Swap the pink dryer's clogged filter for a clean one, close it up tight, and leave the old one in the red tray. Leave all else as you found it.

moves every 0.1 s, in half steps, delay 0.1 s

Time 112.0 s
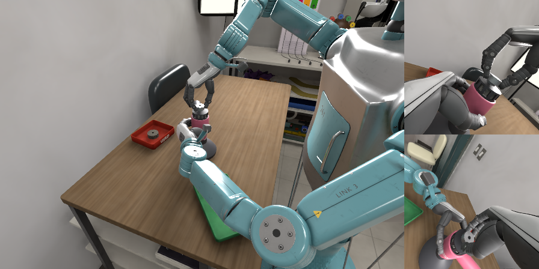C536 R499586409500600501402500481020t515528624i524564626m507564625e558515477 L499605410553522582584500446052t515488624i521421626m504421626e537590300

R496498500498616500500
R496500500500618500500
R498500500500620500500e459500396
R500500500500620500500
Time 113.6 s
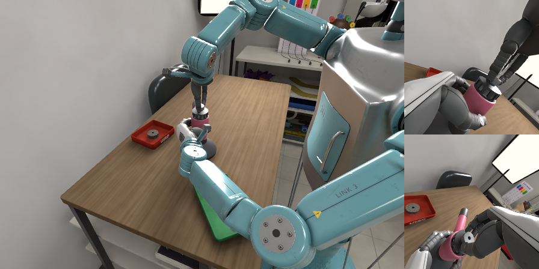C536 R499585410499600501515499599023t514526625i524564626m505565625e541518436 L499605410553522582584500446052t515488624i521421626m504421626e537590300

R500500498500452500500t501498500i500502500m500502500
R500500500500420500500t501496500i500504500m500504500e516472544
R500502500500396498500t500492500i500510500m500509500
R500502500500384498500t500494500m501508500e531468578
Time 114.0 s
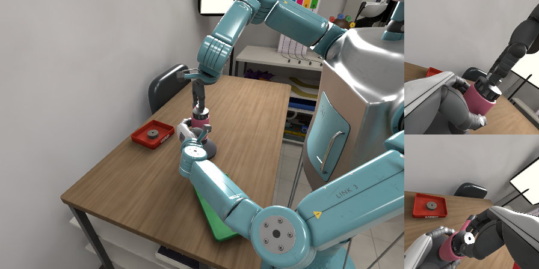C536 R499585409499600501471499596029t515523625i524567626m505568625e543515441 L499605410553522582584500446052t515488624i521421626m504421626e537590300

R500500500500384498500i500506500
R500500500500384498500
R500500500500382498500e541508602
R500502500500382500500
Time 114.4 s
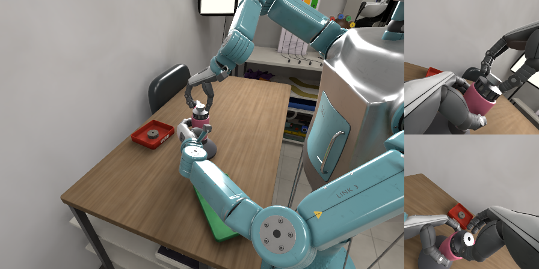C536 R499586409500600501408500539041t515519625i524575626m506575625e549511459 L499605410553522582584500446052t515488624i521421626m504421626e537590300

R500500500500386500500e545522590
R500502502500402500500e536516562
R498500502498416500500
R498500502498424498500
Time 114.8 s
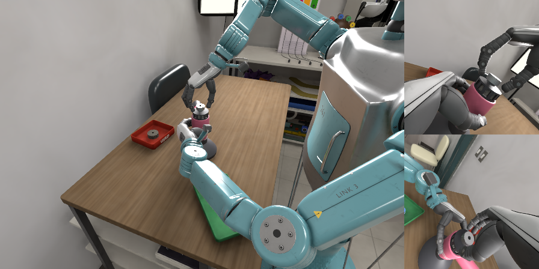C536 R500586409499600501407500463041t515519625i524575626m506575625e558514477 L499605410553522582584500446052t515488624i521421626m504421626e537590300

R496500502500426498500
R498500500500426500500e490564522
R498502500500426500500
R500502504502420500500
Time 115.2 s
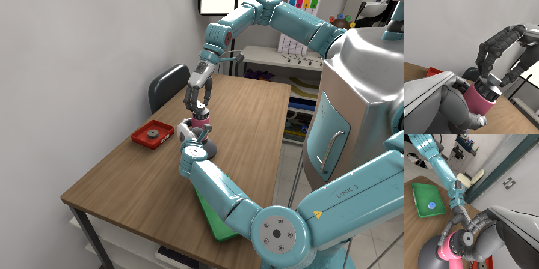C536 R499585409500600500440500420041t515519625i524575626m506575625e559523483 L499605410553522582584500446052t515488624i521421626m504421626e537590300

R500502500502410500500
R500502498500402500500
R500502500500394500500e446536436
R500500500502386500500
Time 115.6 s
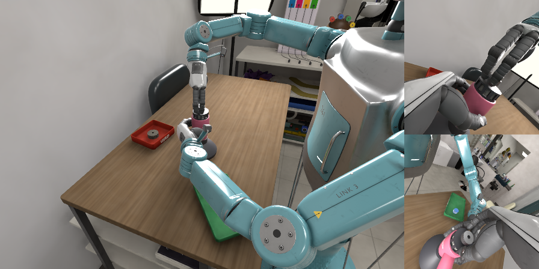C536 R499586410500600500502500400041t515519625i524575626m506575625e552536479 L499605410553522582584500446052t515488624i521421626m504422626e537590300

R498500500502382500500e441510392
R500500500502386500500
R500500500502404500500
R500500500502430500500
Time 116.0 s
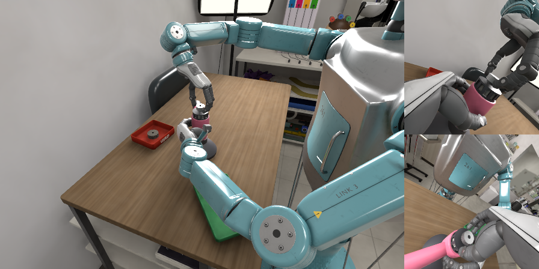C536 R499585409500600499575499434041t515519625i524575626m506575625e540539459 L499605410553522582584500446052t515488624i521421626m504421626e537590300

R498500500502462500500
hold
hold
hold
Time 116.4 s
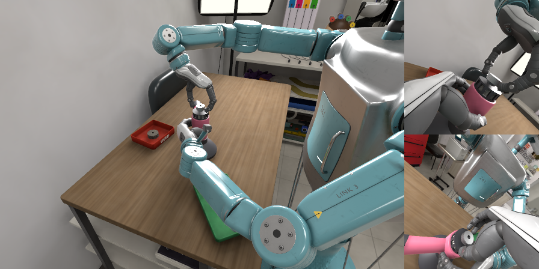C536 R499585409500600499589499454041t515519625i524575626m506575625e537540448 L499605410553522582584500446052t515488624i521421626m504421626e537590300

hold
hold
R498502502
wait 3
R500500500t500506500i500495500m500496500
R502498500502500502500t500507500i500494500m500495500
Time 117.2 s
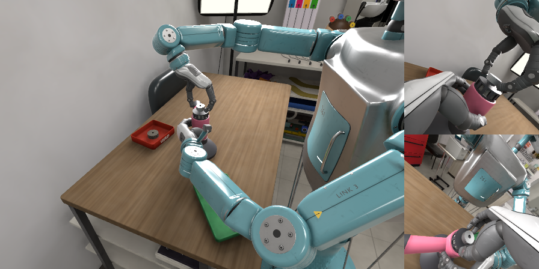C536 R499586409500600500589500454041t515519625i524575626m506575625e537540448 L499605410553522582584500446052t515488624i521421626m504421626e537590300

Rt500507500i500494500m500495500
R502500500500500500500t500506500i500494500m500495500
Rt500505500i500494500m500495500
Rt500505500i500494500m500495500
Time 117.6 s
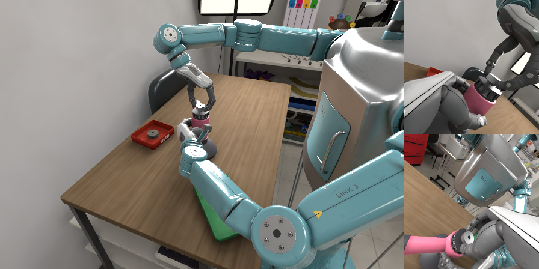C536 R500585409499600501589501454028t515526625i524568626m506569625e538539449 L499605410553522582584500446052t515488624i521421626m504421626e537590300

Rt500500499i500494500m500495500
R500500500500504500500t500502499i500498499m500499499
R498502500500524500500t501507498i499496499m500498499e506494524
R498502502500550500500t501514497i499495498m500497498
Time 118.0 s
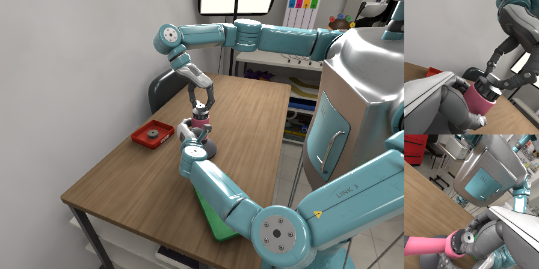C536 R500585409499600500588501453023t515527624i524564626m506565626e538540449 L499605410553522582584500446052t515488624i521421626m504421626e537590300

R498500502500580500500t502515496i499493498m500495498
R498500500498604502500e545494608
R500500500498616502500i499492498m500494498
R500500500498618502500e563478600
